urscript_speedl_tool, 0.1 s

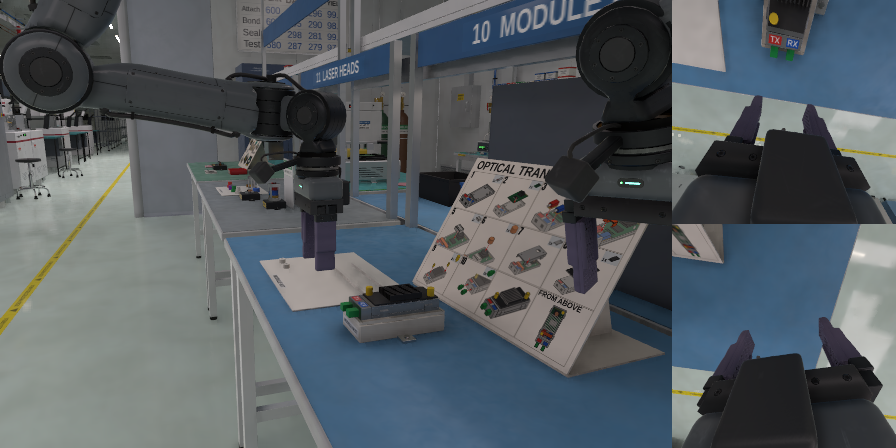R 275 146 413, 23 97 13, 62 -4 -78, 94. L -27 203 719, 0 100 0, 32 0 -95, 60. Base. Camera 341, 0 21 98, 100 0 0

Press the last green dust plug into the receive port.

halt
